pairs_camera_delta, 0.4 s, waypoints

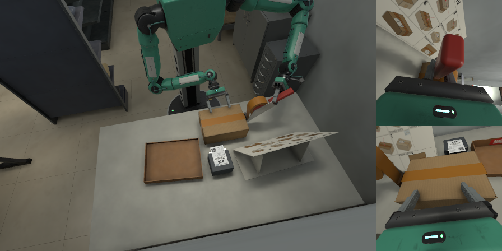R 196 -107 1153, 27 96 0, -96 27 -8, 110. L 485 -134 1039, -38 92 -9, -60 -32 -73, 22. Base. Camera 1066, -7 -51 -86

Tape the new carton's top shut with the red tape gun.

R: position x=+0 y=+8 z=+12 rotation rx=+2.2 ry=-0.2 rz=-0.2 | L: position x=-1 y=+16 z=+22 rotation rx=-0.5 ry=-3.4 rz=+2.1 grip=-22 | base forward=+0 left=+0 turn_left=+0.0
